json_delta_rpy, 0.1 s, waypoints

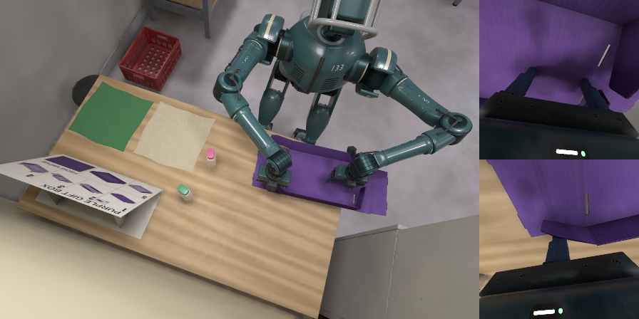R 553 -27 860, 9 3 -100, -11 99 2, 0. L 438 234 835, 1 0 -100, -11 99 0, 89. Base. Camera 867 -98 1883, -34 -6 -94, -32 94 5

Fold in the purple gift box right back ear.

{"right": {"position": {"x": -26.8, "y": 19.1, "z": 0.7}, "rotation": {"roll": 2.5, "pitch": 4.1, "yaw": 0.5}}, "left": {"position": {"x": 0.0, "y": 0.0, "z": -10.0}, "rotation": {"roll": 0.3, "pitch": 0.3, "yaw": 0.1}}, "base": {"forward": 0.1, "left": 0.0, "turn_left": 0.0}}
